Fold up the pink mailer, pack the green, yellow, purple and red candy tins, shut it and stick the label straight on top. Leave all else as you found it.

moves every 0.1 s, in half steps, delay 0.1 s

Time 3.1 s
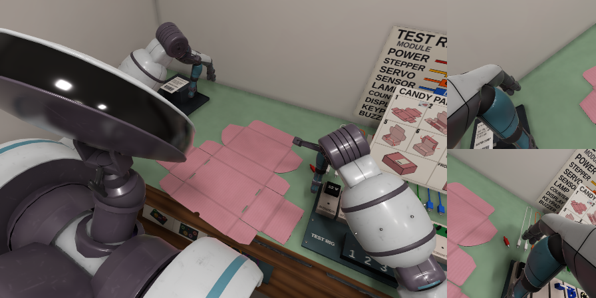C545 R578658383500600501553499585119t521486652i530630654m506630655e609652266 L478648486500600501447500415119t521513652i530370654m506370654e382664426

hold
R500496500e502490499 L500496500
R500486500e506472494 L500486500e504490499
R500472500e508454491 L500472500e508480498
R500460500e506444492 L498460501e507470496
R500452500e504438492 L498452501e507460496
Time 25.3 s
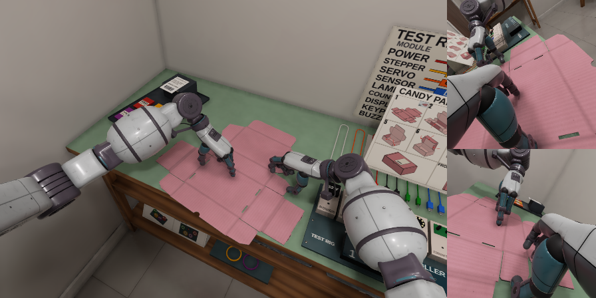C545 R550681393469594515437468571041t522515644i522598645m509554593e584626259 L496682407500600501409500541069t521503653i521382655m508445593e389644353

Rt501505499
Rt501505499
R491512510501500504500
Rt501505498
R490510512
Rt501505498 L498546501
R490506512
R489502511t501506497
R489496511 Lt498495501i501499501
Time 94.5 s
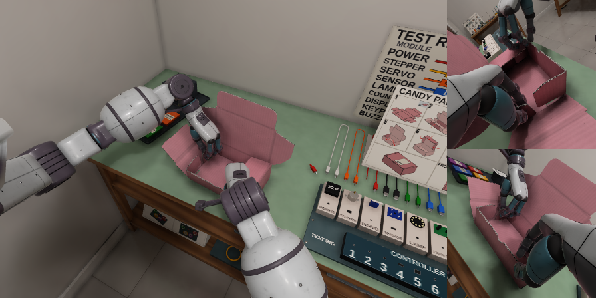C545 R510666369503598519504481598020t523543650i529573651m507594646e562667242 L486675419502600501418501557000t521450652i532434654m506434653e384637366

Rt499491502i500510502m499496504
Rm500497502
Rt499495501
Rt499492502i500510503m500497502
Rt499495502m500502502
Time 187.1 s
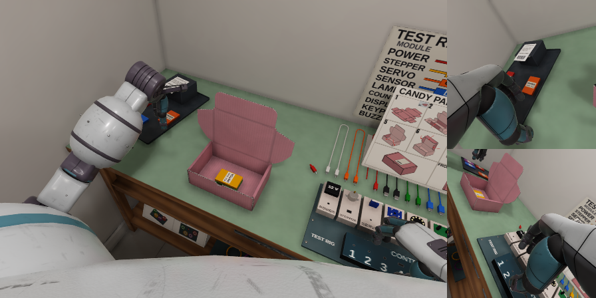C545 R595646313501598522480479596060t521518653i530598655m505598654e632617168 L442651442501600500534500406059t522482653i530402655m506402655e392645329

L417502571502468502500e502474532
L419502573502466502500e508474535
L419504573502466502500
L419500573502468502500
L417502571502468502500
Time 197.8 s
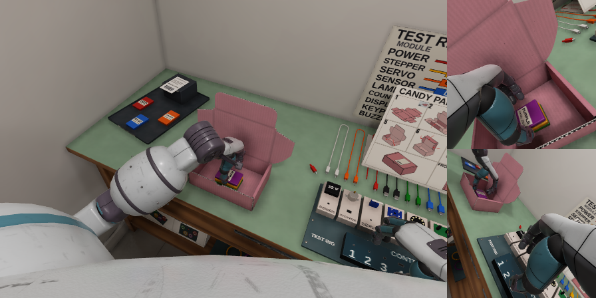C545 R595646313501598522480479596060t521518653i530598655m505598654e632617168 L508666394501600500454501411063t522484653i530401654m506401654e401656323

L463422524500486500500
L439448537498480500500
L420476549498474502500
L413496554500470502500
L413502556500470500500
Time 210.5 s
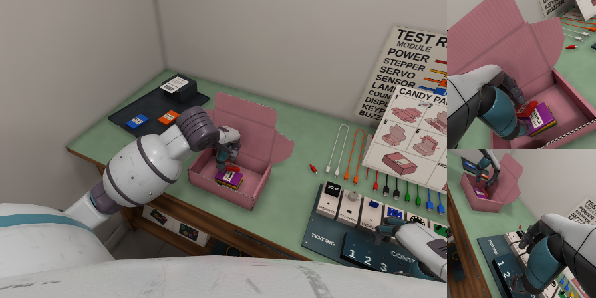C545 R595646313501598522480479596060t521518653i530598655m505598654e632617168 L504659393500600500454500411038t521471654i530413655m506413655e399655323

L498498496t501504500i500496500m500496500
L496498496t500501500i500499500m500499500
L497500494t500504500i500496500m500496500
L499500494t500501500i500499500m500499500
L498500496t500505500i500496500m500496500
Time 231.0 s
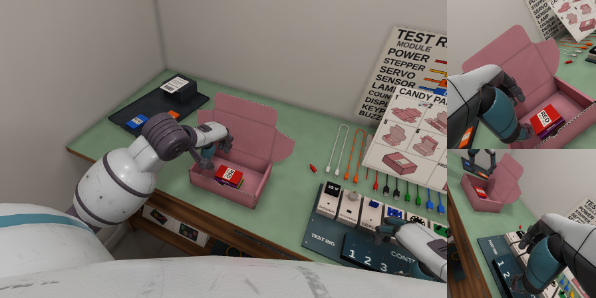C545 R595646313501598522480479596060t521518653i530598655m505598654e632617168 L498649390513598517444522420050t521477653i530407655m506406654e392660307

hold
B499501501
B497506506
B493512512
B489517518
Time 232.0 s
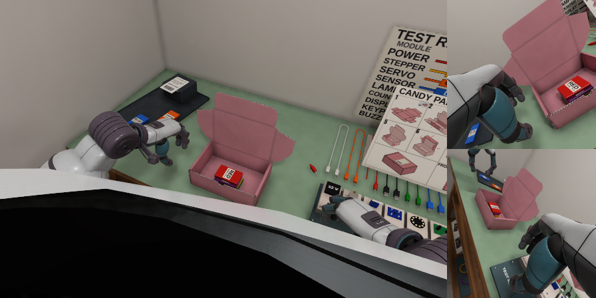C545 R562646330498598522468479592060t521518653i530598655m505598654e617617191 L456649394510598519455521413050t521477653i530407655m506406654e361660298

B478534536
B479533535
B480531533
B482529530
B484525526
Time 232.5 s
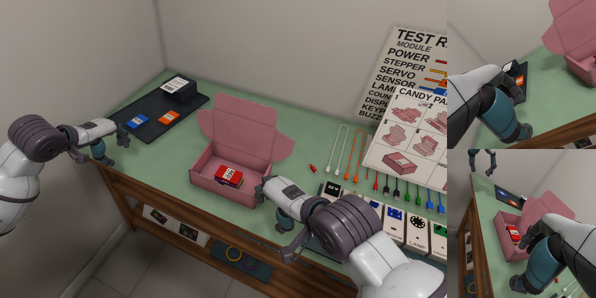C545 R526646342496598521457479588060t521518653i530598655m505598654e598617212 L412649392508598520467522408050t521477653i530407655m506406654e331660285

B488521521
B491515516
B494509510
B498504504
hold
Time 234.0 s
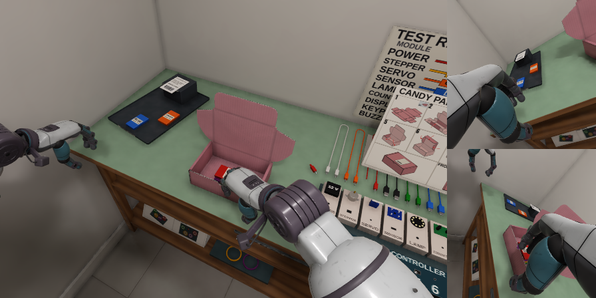C545 R511646346495598521452479585060t521518653i530598655m505598654e590617220 L395649390507598520471521407050t521477653i530407655m506406654e319660279

E380504
E404503
E440502
hold
hold
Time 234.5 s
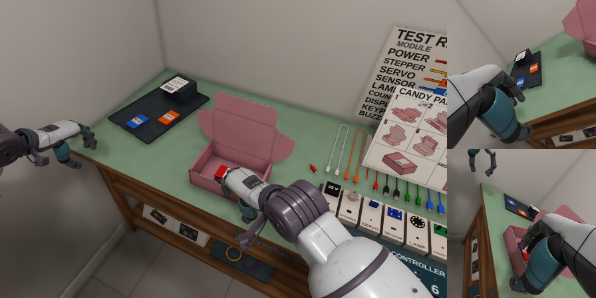C545 R511646346495598521452479585060t521518653i530598655m505598654e590617220 L395649390507598520471521407050t521477653i530407655m506406654e319660279

hold
hold
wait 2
R519492513500512509500t500503500i500499500m500499500 L535486504500502500500t500499500i500502500m500501501
R538484525499524518500t500507500i500495500m500495500 L570470508i500501500m500499501
R547482531499528522500 L589462512500502500500t500495500i500503500m500501500
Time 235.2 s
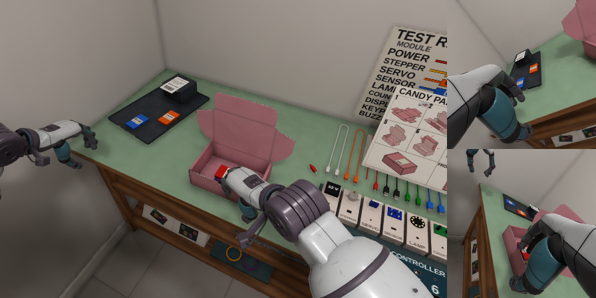C545 R513645348492597521459477588058t521519653i530597655m505598654e590618219 L400646391507598520471522407049t521477653i530408655m506407654e323660286

R547484531499528522500i500495500m500495500 L594462513500504500500t500499500i500501500m500502500
R544482530499528522500t500501500i500499500m501500500 L594460513500504500500t500498500i500502500
R541482528500528520500t500504500i500497500m500499500 L593460511500504500500t500493499i500505499m500504499
R541482528500528520500t500501500i500499500m500498500 L593460511500504500500t500499500i500501500m500502500
R544482529501528522500t500502500i500498500m500498500 L593458511500504500500t500501500i500499500m500501500
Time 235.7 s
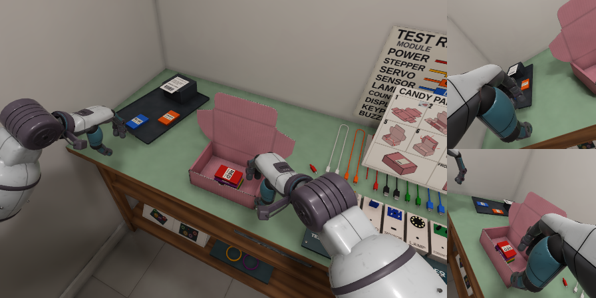C545 R525640357478594524488473596047t522525653i530592655m506593654e589619217 L425636394507598520468521408040t522471653i530412654m506410654e341660309

R544482530499528522500t500499500i499500500 L593458513499504498500
R544482529498528521500i500501500 L593460513501504497500
R542482529500530520500i500501500 L593462511502504499500
R541484528500530520500 L593460511500504500500
R543484527500528520500 L593458511500504500500
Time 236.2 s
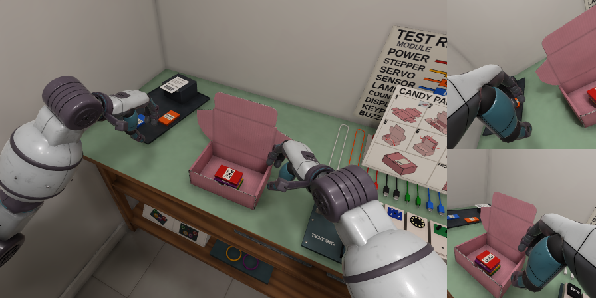C545 R536635365465589531520475595046t522525653i530592655m506591654e587623218 L450625397508598520465522409044t521474653i530410654m506410654e365657327

R544482529500528520500 L593458511502504499500
R542484529498528521500 L594460510502504499500
R541482528498528521500e492510517 L593460511502504499500
R541482528500528520500e492512517 L593460511499504498500
R541482528500530520500e489516518 L593460511499504498500
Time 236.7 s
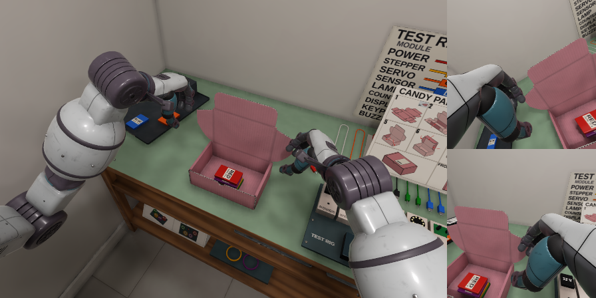C545 R548629373457581540548484586046t522525653i530592655m506591654e585626222 L476614400508598520462522410044t521474653i530410654m506410654e390648339

R541484528498530521500 L593460511502504499500
R540482530500528520500 L593460511502504499500
R535492533500528520500 L593468515502504499500e550446537
R528500538500526520500 L590476519e524432548
R504518542499518512500 L574496528501502497500e511444539
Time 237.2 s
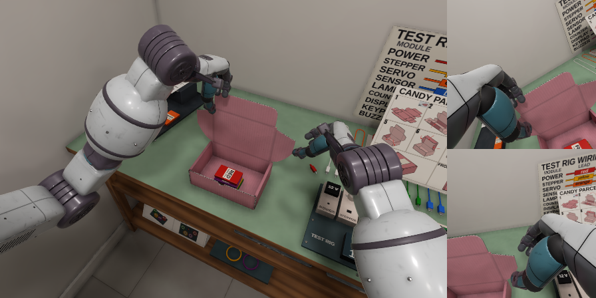C545 R558625381454573550570495572046t522525653i530592655m506591654e582630228 L499605403508598520459521411044t521474653i530410654m506410654e406638346

R482534539500510504500 L559518533e514474516
R482528523500504500500 L547534536e510488507
L541536532e493482514
L522524521e486484513
hold
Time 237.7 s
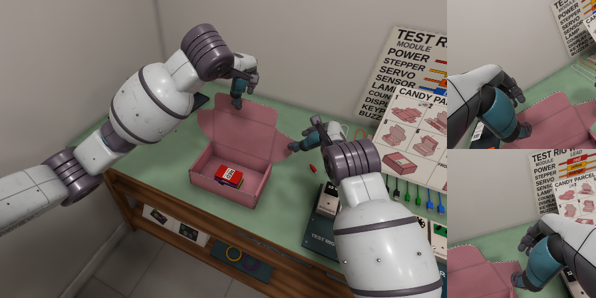C545 R557630389454571554576500565046t522525653i530592655m506591654e577635235 L516609413508598520459521411044t521474653i530410654m506410654e408627354

hold
hold
hold
hold
R501500502 L501500502
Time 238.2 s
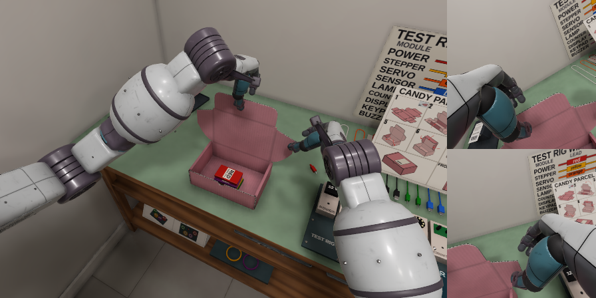C545 R557630389454571554576500565046t522525653i530592655m506591654e577635235 L516610413510598520459522412044t521474653i530410654m506410654e408627354

R502500504 L501500502
hold
hold
hold
L502516505t500497500i500503500m500503500
L505530511500502500500t500495500m500502500
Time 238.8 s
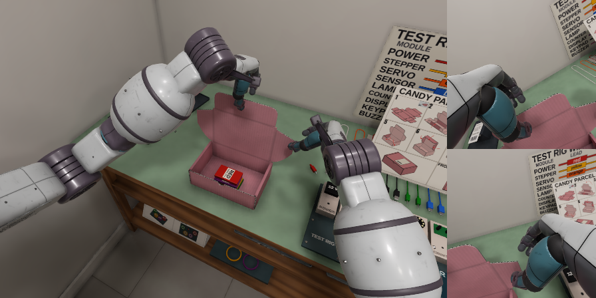C545 R557630389454571554576500565046t522525653i530592655m506591654e576635235 L516610413510598520459522412044t521474653i530410654m506410654e408628353

L506538513t500499500i500501500m500501500
L503532512t500498500i500501500m500501500
L503522507t500501500
hold
hold
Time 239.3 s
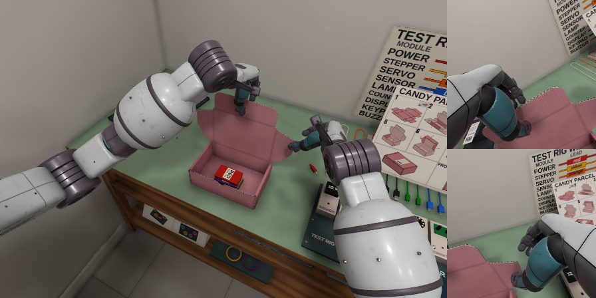C545 R557630389454571554576500565046t522525653i530592655m506591654e577635235 L517618416510598520458522412038t522471653i530413654m506413654e407630352

Lt500499500i500501500m500502500
Lt500495500i500504500m500505500
Li500504500
Lt500496500i500505500m500505500
Lt500496500i500505500m500505500
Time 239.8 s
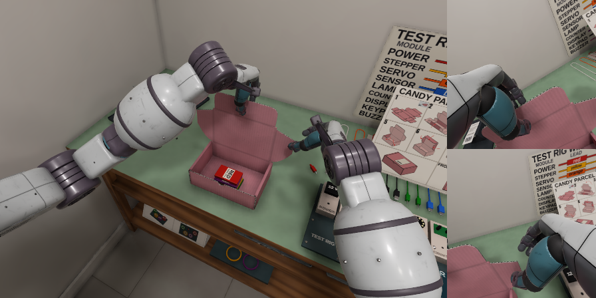C545 R557630389454571554576500565046t522525653i530592655m506591654e576635235 L517618416510598520458522412030t522467653i530416654m506417654e407630352

Li500505500m500505500
Lt500496500i500505500m500505500
Lt500496500i500505500m500505500
Lt500496500i500505500m500505500
Lt499496500i500505500m500505500
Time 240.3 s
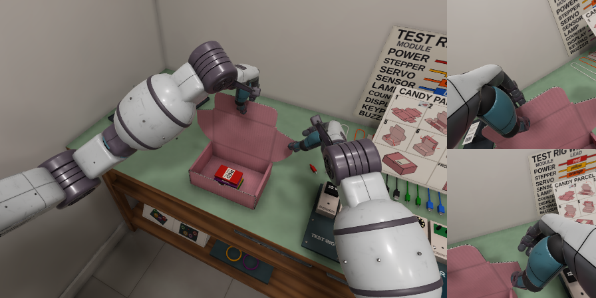C545 R557630389454571554576500565046t522525653i530592655m506591654e576635235 L517618416510598520458522412017t522462653i530424655m506425655e407630352

Lt499496500i500505500m500505500
Lt500496500i500505500m500505500
Lt500495500i500505500m500505500
Lt500495500i500505500m500505500
Lt500495500i500505500m500504500
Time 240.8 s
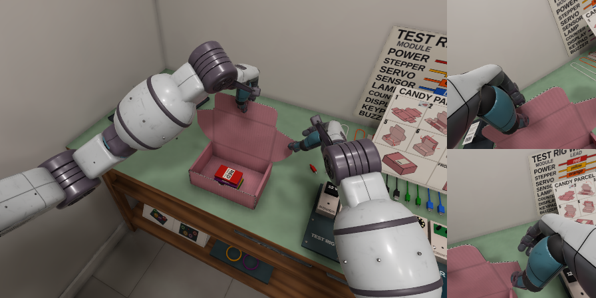C545 R557630389454571554576500565046t522525653i530592655m506591654e576635235 L517618416510598520458522412004t521456653i530431655m506432655e407630352

Lt500499500i500501500m500501500
Lt501491497i500505498m500503498
Lt502483493i499510495m500505496
L499500498504500500500t503477491i499514494m501508496
L495500494515500493500
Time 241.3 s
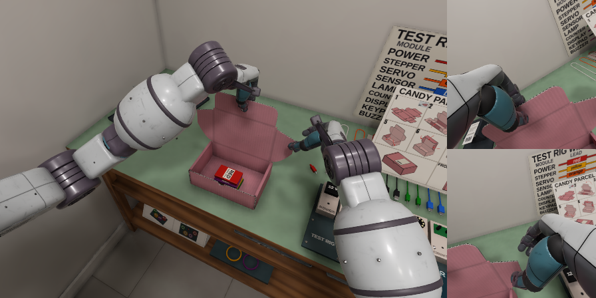C545 R557630389454571554576500565046t522525653i530592655m506591654e576635235 L517618416510597520458522412000t521453653i529435654m506434654e406631352

L492502486527500488500i500514494
L490504483535500484500m500508496
L492504482534500483500t502479492
L493508484534500483500e449542470
L492510482535500484500e450542468
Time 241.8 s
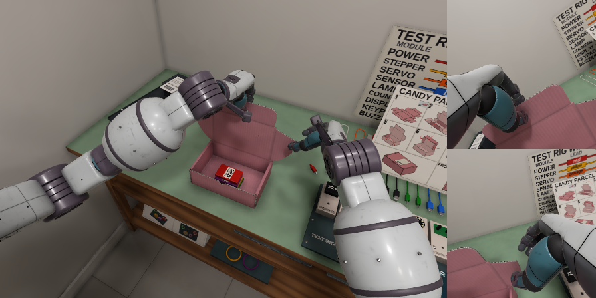C545 R557630389454571554576500565046t522525653i530592655m506591654e576635235 L516618413521587544462549421000t522453653i530435654m506434654e394642345

L488512479536500484500e452546462
L488514474536500482500e453550455
L488516473536500482500e457550449
L488520473536500484500e460548446
L486524473536500484500e463548442
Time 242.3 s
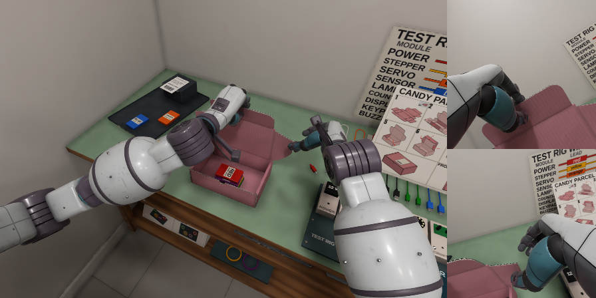C545 R557630389454571554576500565046t522525653i530592655m506591654e577635235 L513620407533564569472577442000t521453652i530434654m506434654e382654333

L486528473536500484500e467548438
L487532475535498484500e473546435
L488536479535498484500e478542437
L491544484536500483500e482536447
R501502502 L493550490535500484500e486526460
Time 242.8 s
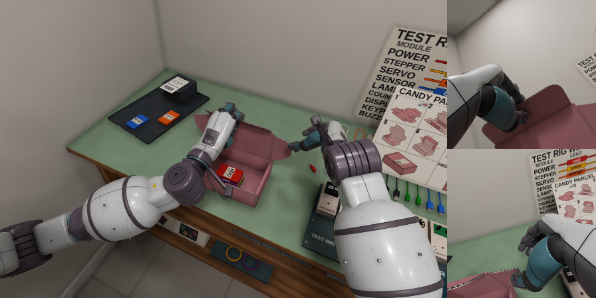C545 R557630389454571554576500565046t522525653i530592655m506591654e576635235 L510624400540533585485594470000t522451652i530433654m505433655e376665318

L496556495535500484500e493512479
L498558501534500483500e499500498
L505566511528500485500e512494512
L509566520522500490500
L507548516511500495500
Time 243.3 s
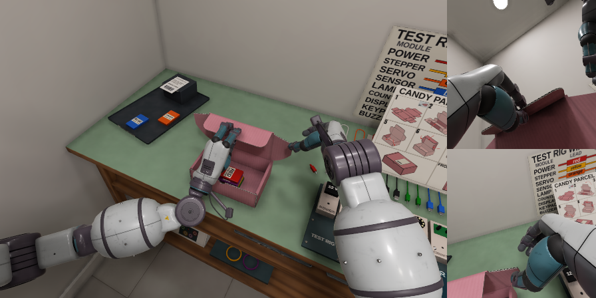C545 R557630389454571554576500565046t522525653i530592655m506591654e577635235 L510635399543500590500600500000t522453653i530434654m505433654e377665318

hold
hold
hold
L502504504500500500500
hold
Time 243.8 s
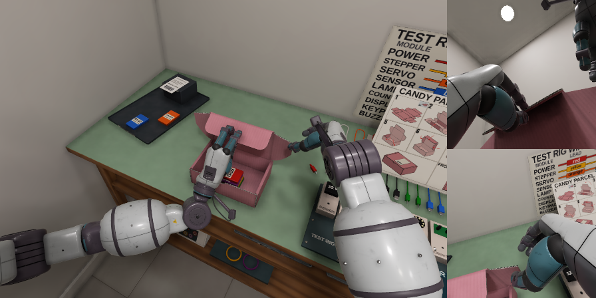C545 R557630388454571554576500565046t522525653i530592655m506591654e576635235 L510637400542493590503600507001t522452653i531432655m505431655e378665319

hold
hold
hold
hold
hold
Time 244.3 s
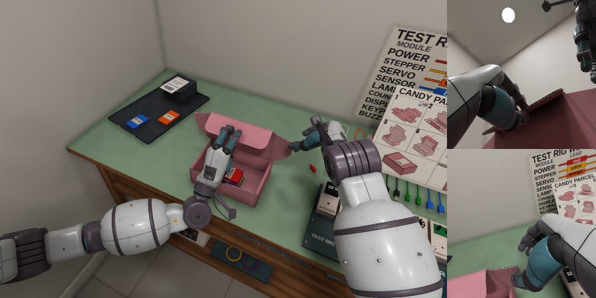C545 R557630389454571554576500565046t522525653i530592655m506591654e577635235 L510636400542492590503600508000t522452653i530433655m505432655e378664319

L501502502500500500500
hold
hold
hold
L500500500500500500500
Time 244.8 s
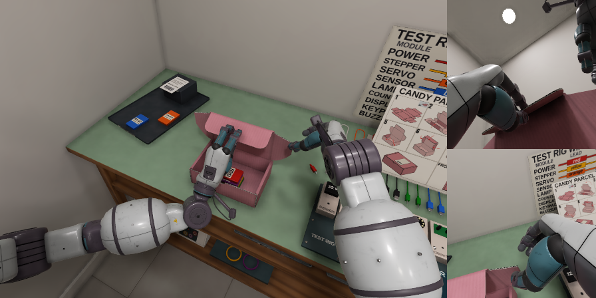C545 R557630389454571554576500565046t522525653i530592655m506591654e577635235 L510636400543491590503600508000t522452653i530433654m505433655e378664319

hold
L501504502
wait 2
Lt501488496i499509497m501505498
Lt500499500i500501500m500501500
Lt500501500i500499500m500499500
hold
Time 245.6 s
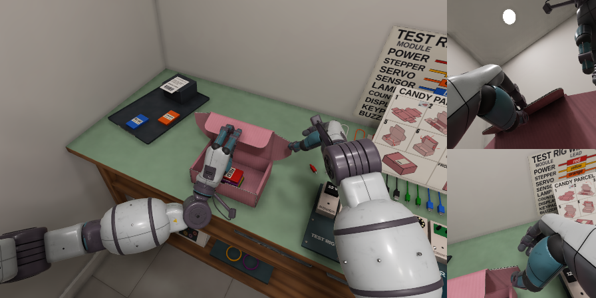C545 R557630389454571554576500565046t522525653i530592655m506591654e577635235 L510635399543490590504600509001t521453653i530432655m505431655e378664319

Lt500501499i500500499m500500499
Lt500501500i500500499m500500499
Lt500504500i500497499m500497499
Lt500509501i500491499m500490499
Lt500511501i499488499m501487499
Li499489499m501489499
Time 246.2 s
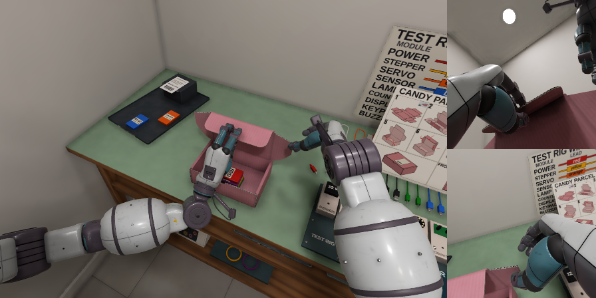C545 R557630389454571554576500565046t522525653i530592655m506591654e577635235 L510635399543491590504600509016t521459653i531423654m505423654e378664319

L501502502t500504500i499493499m501493499
Li499497500
Li499500500m500500499
Li500503500m500502500
Li500504500m500504500
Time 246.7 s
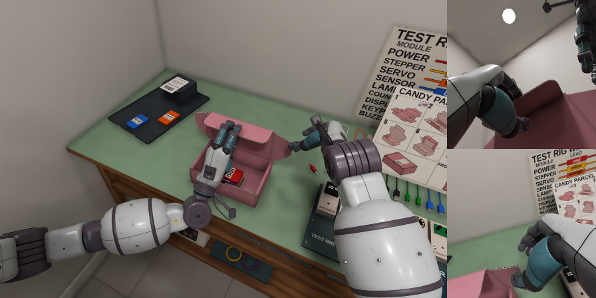C545 R557630389454571554576500565046t522525653i530592655m506591654e577635235 L510636400543491590503600509031t521465653i529413654m506413653e378664319

Li500505501m500505501
Li500505500m499505500
Li501505500m499505500
Li501505500m500505500
hold
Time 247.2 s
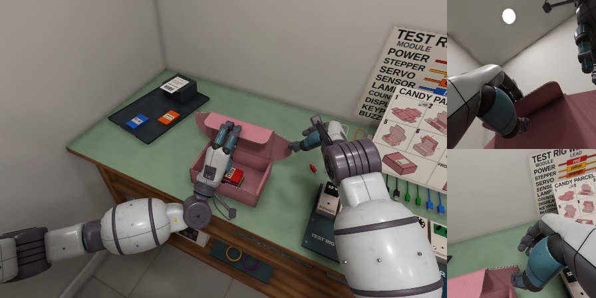C545 R557630389454571554576500565046t522525653i530592655m506591654e577635235 L510636400543491590504600509027t521465653i530418655m505417655e378664319

Li500504499m500504499
hold
Li500503499
hold
L497508493498500501500
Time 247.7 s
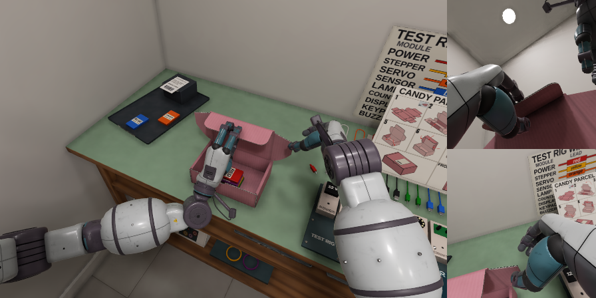C545 R557630389454571554576500565046t522525653i530592655m506591654e577635235 L510636400543491590504600509025t521465653i530420654m505420654e378664319

L483528468492500501500
L470540452486500502500t500503500i500499500m501499500
L460524465476502500500t500506500i499494500m501494500
L456498491468506497500t500509500i499489500m501490500
L458488510463506495500t500508500i499488500m500489499
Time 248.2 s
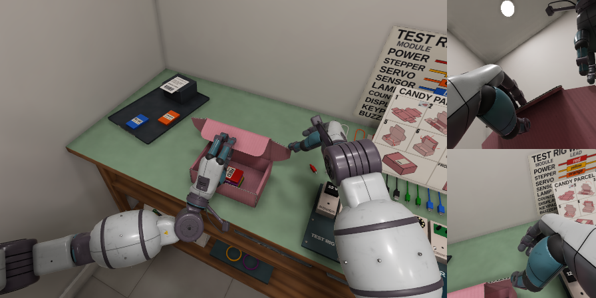C545 R557630389454571554576500565046t522525653i530592655m506591654e577635235 L503641392544504590503600494033t521469653i530416655m506415655e368668310

L463486519463506495500i500493500m500492499
L465482520464506494500i501498500
L465480520464506494500i501501500m499499499e468492501
L464482523464508494500i500502500m499502500
L463482525464508494500m499503500
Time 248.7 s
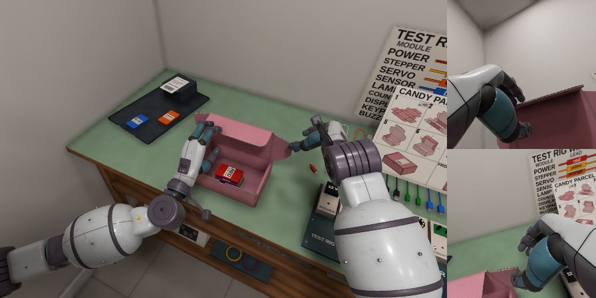C545 R557630389454571554576500565046t522525653i530592655m506591654e577635235 L494637397551531580506592460049t521475653i530408655m506404654e359667308

L464482523464506494500m500504500
L466482522463506495500m500505500e465468534
L465484525463506495500e460460542
L465484525463506495500m500504500e459456545
L465484525463506495500m500501500e459454545
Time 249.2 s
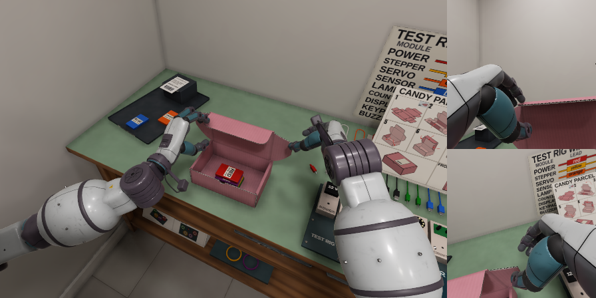C545 R557630389454571554576500565046t522525653i530592655m506591654e577635235 L484634402558553562507572431047t521475653i530409655m506409654e348658317

L467482524464508494500e459450545
L467482524464508494500e459446545
L465482525463506495500
L465482525463508495500
L466486526463508497500
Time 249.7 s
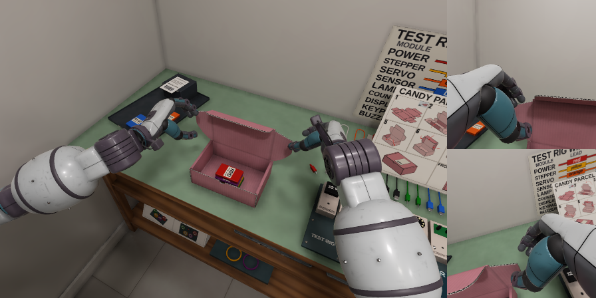C545 R557630389454571554576500565046t522525653i530592655m506591654e577635235 L475630408564567537506544411046t521475653i530409655m506409654e338644329

L467488528463508497500
L469488534463508495500
L472494541463508495500
L482502548467506495500
L501516561476504495500e516476530
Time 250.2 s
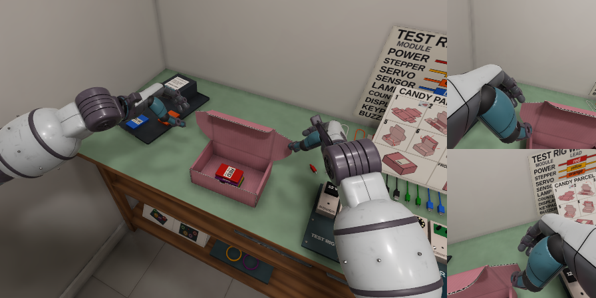C545 R557630389454571554576500565046t522525653i530592655m506591654e577635235 L467628416569572508500512401046t521475653i530409655m506409654e332631337

L521530570485504496500e537492527
L532538567e549506522
L532536556e546512514
L519522528
L505506506502498499500
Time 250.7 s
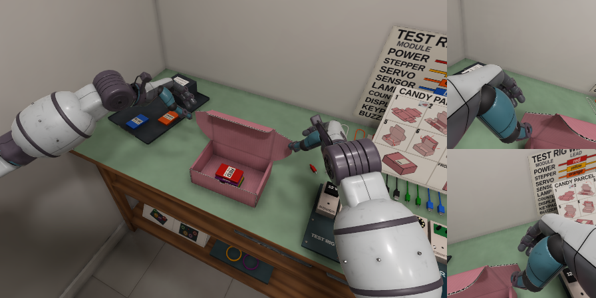C545 R557630389454571554576500565046t522525653i530592655m506591654e577635235 L473635432571570499497501400046t521475653i530409655m506409654e342631343

hold
hold
hold
R494518511505498498500 L508500494505500498500i500501500
R488534521511498495500t500504500i500496500m500496500 L516500486509500496500t500496500i500505500m500504500
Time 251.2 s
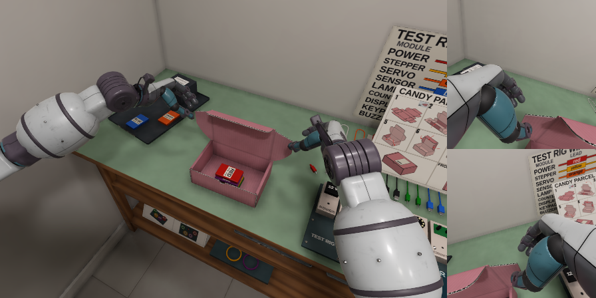C545 R557630389454571554576499565046t522525653i530592655m506591654e576636235 L473635432572570501498503400046t521475653i530409655m506409654e342632342

R481538526510498498500t500505500i500495500 L521510488
R479530527i500495500m500495500 L525520497t500496500i500505500m500504500
R481532526t500504500i500495500m500496500 L529530500t500496500m500504500
R482532523i500498500m500499500 L529530500t500501500i500501500m500499500
R487518515t500499500m500499500 L518514501t500496499i500504499m500501500
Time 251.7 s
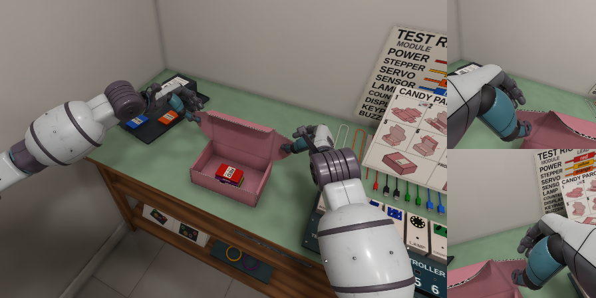C545 R552640396454569557575495566035t522530653i530585655m506586654e570642239 L480640430573569503498506400036t521471653i529415655m506414654e347637341

Rt500501500i500499500 Lt500499500i500501500
Rt500507499i500495499m500497500 L499498498i500501500m500501500
Rt500501500i500499500m500499500 Lt500494499i500504499m500502499
Rt500503500i500497500m500496500 L500502500t500499500i500502500m500502500
Rt500502500i500497500m500495500 Lt500496500i500504500m500504500
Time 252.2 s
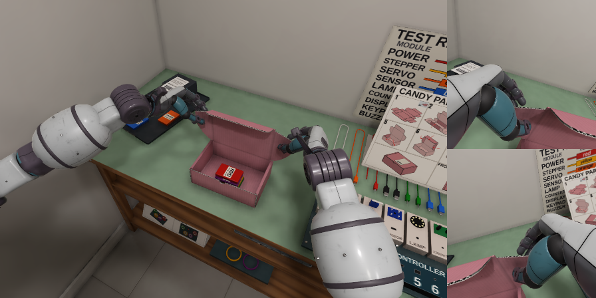C545 R551641397455568557575494566029t522534653i530582654m506584654e569642239 L481641430573569503498506400030t521467653i529419654m506415654e348637340

Rt500503500i500496500 Lt500498501m500503501
Rt500503500i500496500m500495500 Li500504500m500504500
Rt499503500i500496500m500495500 Lt500497500i500504500m500504500
Rt499503500i500496500m500495500 Lt500495500i500504500m500505500
Rt500503500i500496500m500495500 Li500504500m500504500
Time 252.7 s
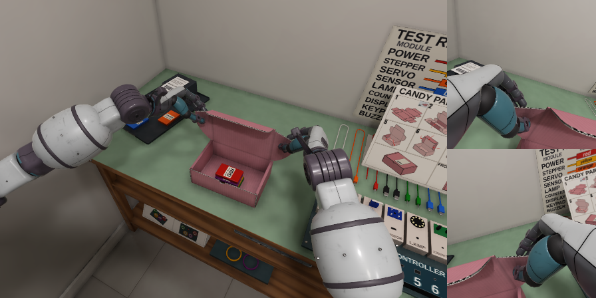C545 R551641397455568557575494566020t522537653i530577654m506577654e569642239 L482641430573569503498506400023t522464653i529423654m506420654e348637340

Rt500504500i500496500m500495500 Lt500496500i500504500m500504500
Rt500504500i500496500m500495500 Lt500496500i500504500m500505500
Rt500504500i500496500m500495500 Lt500496500i500504500
Rt500504500i500496500m500495500 Lt500495500i500504500m500505500
Rt500501500i500495500m500501500 Lt499501500i500505500m500505500
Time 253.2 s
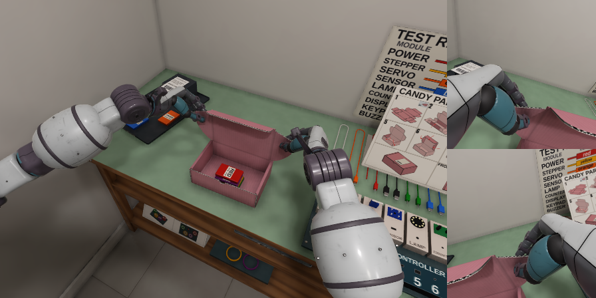C545 R551641397455568557575494566007t521542653i530571654m506570655e569642239 L482641430573569503498506400009t522458653i529429654m506428654e348637340

Rt500499500i500495500m500501499 Li500505500m500505500
Ri500495500 Lt500498500m500501500
Rt501507499i500498499m500495499 Lt501490498i500503499m500501499
Rt501514496i500495497m500493498 Lt501484496i500506497m500503498
Rt502519494i500493496m500492497 Lt501481494i500508496m500506497
